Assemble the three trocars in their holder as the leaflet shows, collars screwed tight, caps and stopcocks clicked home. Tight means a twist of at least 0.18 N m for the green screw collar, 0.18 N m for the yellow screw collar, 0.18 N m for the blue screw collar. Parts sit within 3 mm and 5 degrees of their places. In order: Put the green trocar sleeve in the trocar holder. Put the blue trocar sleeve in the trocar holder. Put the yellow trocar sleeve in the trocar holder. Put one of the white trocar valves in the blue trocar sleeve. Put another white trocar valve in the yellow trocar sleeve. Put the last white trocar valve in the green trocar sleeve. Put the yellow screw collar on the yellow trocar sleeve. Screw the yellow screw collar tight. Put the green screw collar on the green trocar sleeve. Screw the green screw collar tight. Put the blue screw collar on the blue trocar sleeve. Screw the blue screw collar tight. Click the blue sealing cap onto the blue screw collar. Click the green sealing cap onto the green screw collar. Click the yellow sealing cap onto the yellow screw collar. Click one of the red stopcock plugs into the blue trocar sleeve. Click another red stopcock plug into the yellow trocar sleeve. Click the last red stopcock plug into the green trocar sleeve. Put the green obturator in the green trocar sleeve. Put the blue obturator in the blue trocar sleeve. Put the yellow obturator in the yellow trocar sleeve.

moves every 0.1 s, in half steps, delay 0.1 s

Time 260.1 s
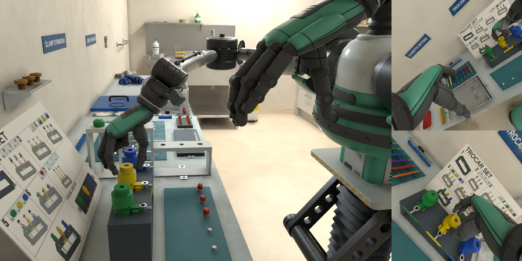C519 R460578414499600500408499461043t514517625i524575626m506576625r490543559l478541552e516524503 L527527349500600500599500512096t515512623i521394624m504394625r487393622l472396602e604520298

Rt501501500l501500503
R500496500r500500503l500500502
R502484502r500500502
R507474505
R526478515l501500501
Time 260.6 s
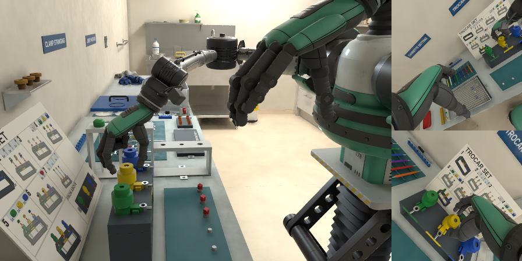C519 R460577414499600500408499461045t515517624i524577625m506577625r490540565l478540558e516524503 L527527349500600500599500512096t515512623i521394624m504394625r487393622l472396602e604520298

R544490521
R534500518
R515510508
R504526502500500498500e500504500
R502538500e500508500
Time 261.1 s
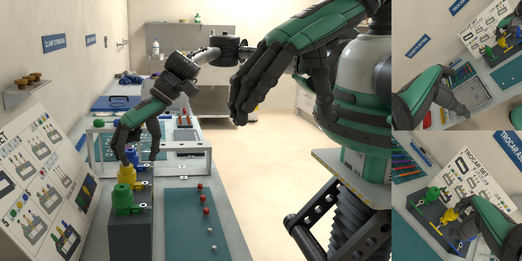C519 R467575418498600500408498461045t515517625i524577625m506577625r490540566l479540559e518523508 L527527349500600500599500512096t515512623i521394624m504394625r487393622l472396602e604520298

R504550502i500500501m501501501
R508560503
R508562503i500501502
R506562503m501502502
Ri499501502
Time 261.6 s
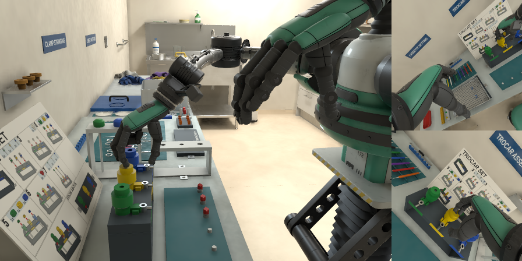C519 R467576418493600497408492461044t515517625i524576624m506576624r490540566l479540559e518524510 L528526350499600500599501512096t515512623i521394624m504394625r487393622l472396602e604520298

R490504497500500498500i499502502m502502503
Rm502503503
hold
R500508500i501500500m500501500 L498500500
Ri501499499
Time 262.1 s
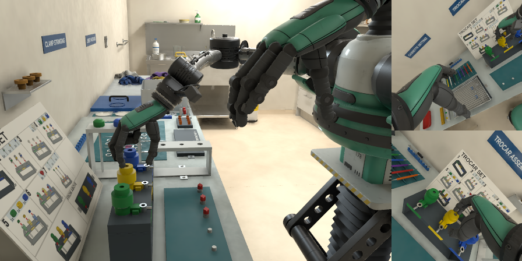C519 R465575417492600495408491461045t515517625i523578626m507575625r490540566l479540559e519524510 L526527349500600500599500512096t515512623i521394624m504394625r487393622l472396602e604520298

hold
R500500500t500504500i500495499m499496500
R498482500t500505499m499497499
R505472505500498500500t500509499i499495500m499495499r500500498l500500498
R522486517500494500500t501513497i499494499m500494498r500500497
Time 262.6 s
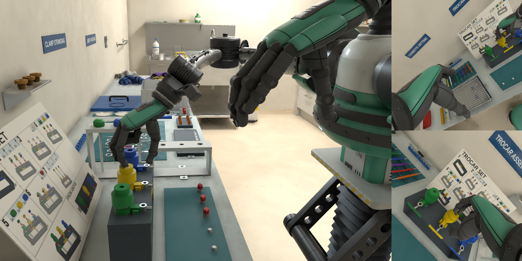C519 R466574417493600496408492461040t515520624i524574625m506575625r490540566l479540559e519524510 L527527349500600500599500512096t515512623i521394624m504394625r487393622l472396602e604520298

R537510529502486502500t500498500i500499500m500500501r500500501l500499501
R540524533506470503500t499495501m500500501r500500502l500500502e525502547
R540528533507456505500
R542532533507448505500
R548540536507446505500i500501500
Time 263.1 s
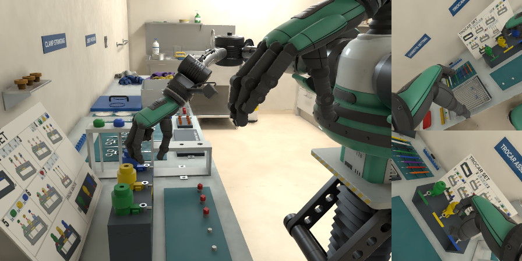C519 R473576423491600498418491444036t515522624i523571625m506572625r490540566l478539560e523523519 L527527349500600500599500512096t515512623i521394624m504394625r487393622l472396602e604520299

R554544541507444505500
R557546543507444505500
R561550546507444505500
R559550545507444505500e543502543
R555548543507444507500
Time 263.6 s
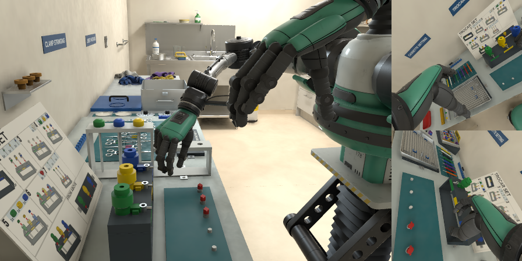C519 R487587434486599499454493412037t515521624i523572625m506572625r490540566l478540560e534527533 L527527349500600500599500512096t515512623i521394624m504394625r487393622l472396602e604520298

R550542540509442507500
R544540535509442505500
R540538533507448505500
R540542533506464503500
R539544531504478502500
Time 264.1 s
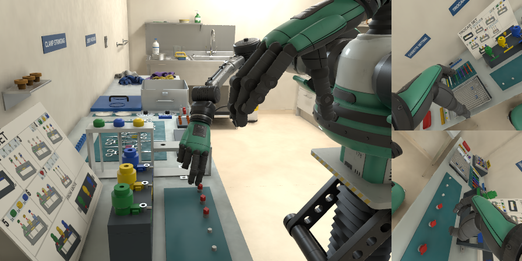C519 R499598443481598498501498400037t515521624i523572625m506572625r490540566l478540560e542528540 L527527349500600500599500512096t515512623i521394624m504394625r487393622l472396602e604520298

R526540521502488500500
R513532512502494500500
hold
R500506500
hold
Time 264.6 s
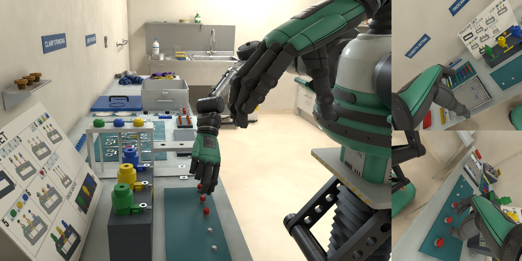C519 R505607448480598498512500401037t515521624i523572625m506572625r490540566l478540560e546531542 L527527349500600500599500512096t515512623i521394624m504394625r487393622l472396602e604520298

hold
R498514498
R496528498498502502500
R498536498
R498532500
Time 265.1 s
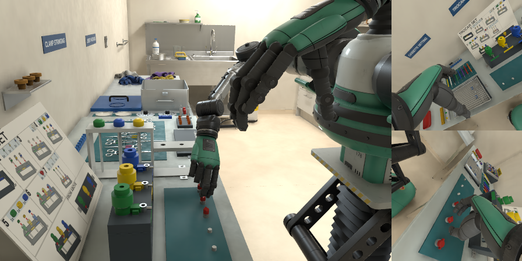C519 R505610448480598498511500401037t515521624i523572625m506572625r490540566l478540560e545532541 L527527349500600500599500512096t515512623i521394624m504394625r487393622l472396602e604520298

R500518500e493500495
R500506500
hold
hold
Rt500503500i500498500m500497500
Rt500505500i500496500m500495500
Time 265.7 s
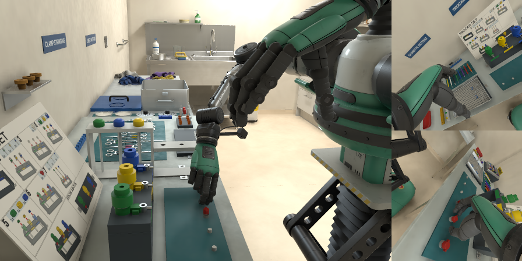C519 R504614448479598497511500401037t515521624i523572625m506572625r490540566l478540560e543533541 L527527349500600500599500512096t515512623i521394624m504394625r487393622l472396602e604520298

Rt500505500i500496500m500495500
Rt500505500i500496500m500495500
Rt500504500i500496500m500495500
Rt500504500i500496500m500495500
Rt500504500i500496500m500495500
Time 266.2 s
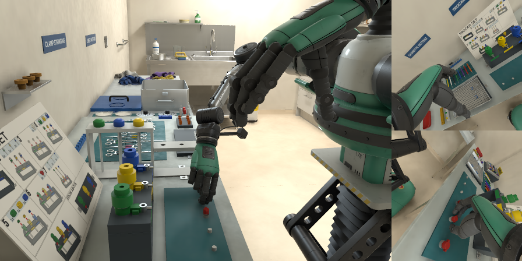C519 R504614448479598497511500401024t515528624i523567625m506565625r490540566l478540560e543533541 L527527349500600500599500512096t515512623i521394624m504394625r487393622l472396602e604520298

Rt500504500i500496500m500495500
Rt500504500i500496500m500495500
Rt500505500i500496500m500495500
Rt500499500i500495500m500499500
Ri500495500m500500499
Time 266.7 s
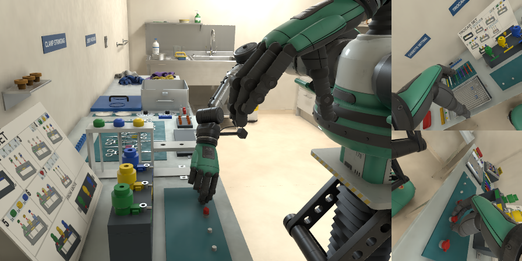C519 R504614448479598497511500401014t515532625i524561625m506559626r490540566l478540560e543533541 L527527349500600500599500512096t515512623i521394624m504394625r487393622l472396602e604520298

Rt500500499i500495500
Rt500508498i500499499m500496498
Rt501511497i499498498m500494498r500500497l501500498
Rt501510498
R500496500i499496499r500500497l501500497
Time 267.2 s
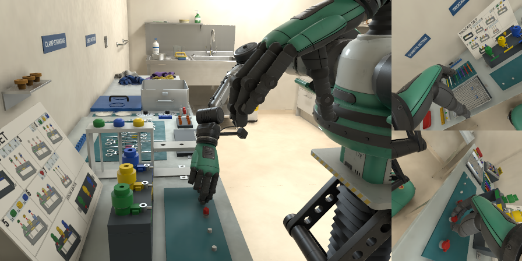C519 R504614448479598497511500401012t515532624i524559625m506558625r490540566l479540559e543533541 L527527349500600500599500512096t515512623i521394624m504394625r487393622l472396602e604520298

R500482500t500507499r500500497
R498460500r500500497l500500498
R482426496500500498500t500508498r500500497l500500498
R461400491500500496500
R431396486500500496500t500509497r500501497l500501498
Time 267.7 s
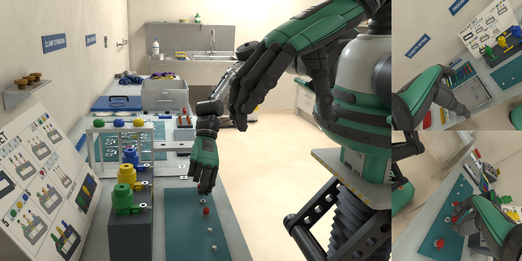C519 R503606447480598497511500401011t515532625i524559625m506558625r490540561l479540555e545530542 L527527349500600500599500512096t515512623i521394624m504394625r487393622l472396602e604520298

R410406479501500494500t500510497m500495498l500501498e452470464
R394420475501500494500i499496498r500501498l500501498
R388430475501500494500m500494498r500501498l500501498
R396442478501500494500t500511497i499495498l500501498
R412456481
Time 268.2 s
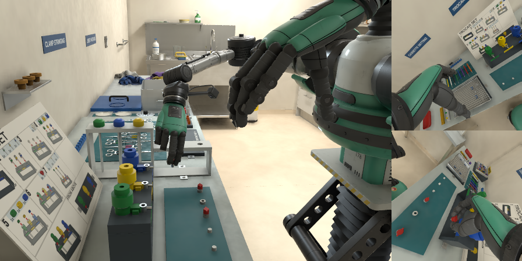C519 R481584443485599498511499401011t515533625i524559625m507558625r490541558l478541552e533524532 L527527349500600500599500512096t515512623i521394624m504394625r487393622l472396602e604520298

R443486487r499501499
R472514495
R492520499500502500500
Re497496496
hold
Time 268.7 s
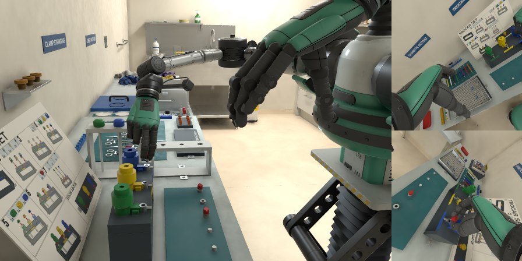C519 R468581440487599498511499401011t515533624i524559625m507558626r490542556l478542551e526525523 L527527349500600500599500512096t515512623i521394624m504394625r487393622l472396602e604520298

hold
R502504502502500502500
R500508504502502502500
R500518504
R500526502t501511497i499496499m499493497r500501499
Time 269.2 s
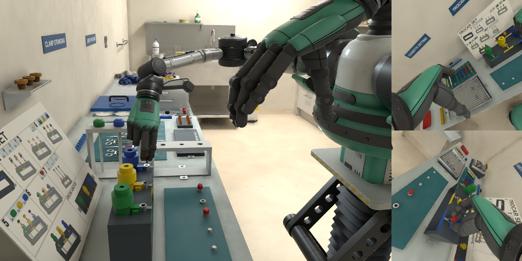C519 R468581440486599499510500400011t515533624i524559625m507558626r490542556l478542551e526524524 L527527349500600500599500512096t515512623i521394624m504394625r487393622l472396602e604520298

R500520500
hold
hold
hold
Rt500505498i500498499m500497498
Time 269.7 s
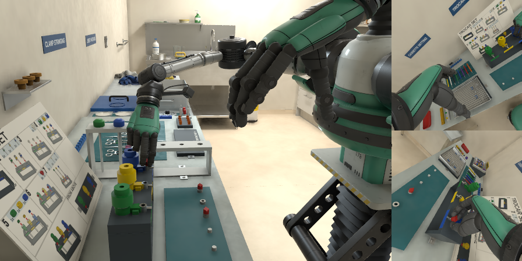C519 R467585440486599499509500400011t515533624i524559625m506558626r490543556l478542551e526526524 L527527349500600500599500512096t515512623i521394624m504394625r487393622l472396602e604520298

Rt499500500i501500500m500499500
R500500500t500499500i500501500m500501500
Rt500499500i500502500m500502500
Rt500498500i499503500m500503500
Rt500497500i500503500m500503500
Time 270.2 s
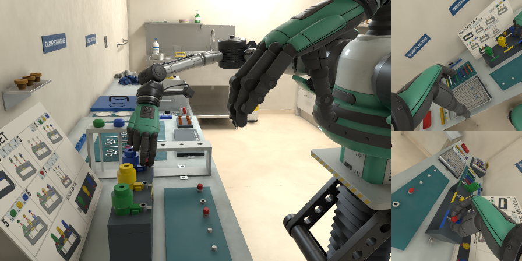C519 R467585440486599499509500400014t515531625i524560625m506559626r490543556l478542551e526526524 L527527349500600500599500512096t515512623i521394624m504394625r487393622l472396602e604520298

Rt500492500i500508500m500510500r500498504l501498502
Rt500491500i500511500m500512500r500499504l501497503
Ri500508500r500498507l500498505
Rm500504500l500499504
Rt500499500r500500504
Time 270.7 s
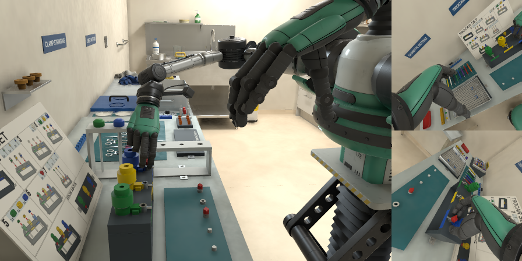C519 R467585440486599499509500400035t515522625i524571625m506572626r490541560l478539554e526526523 L527527349500600500599500512096t515512623i521394624m504394625r487393622l472396602e604520298

Rr500500502l501500502
Rr500500502l501500502
hold
R500490498r500500502l500500502
R500476496r500499501
R504472482500498500500
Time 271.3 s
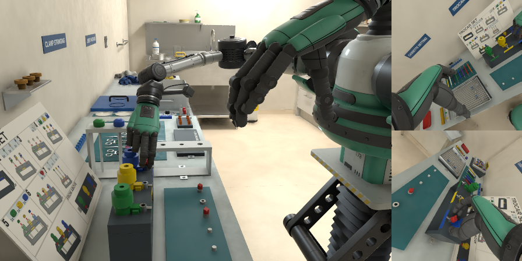C519 R467584440486599499509500400036t515521625i524572625m506573626r490541566l479539559e526526523 L527527349500600500599500512096t515512623i521394624m504394625r487393622l472396602e604520298

R507482461500496496500
R507496457500496496500
R505506472
R501516492
R500526504e498506498
